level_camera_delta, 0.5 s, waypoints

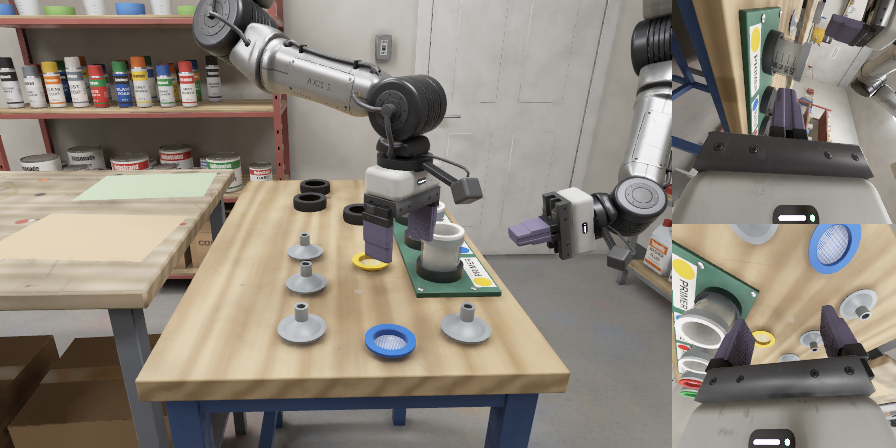R 86 242 543, 0 100 0, -70 0 -71, 82. L 289 278 640, -97 25 -3, -25 -97 -1, 0. Base. Camera 1210, 0 37 93, 100 0 0

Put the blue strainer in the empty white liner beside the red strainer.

R480536418500500501500 L500500500500500500501 B500500500
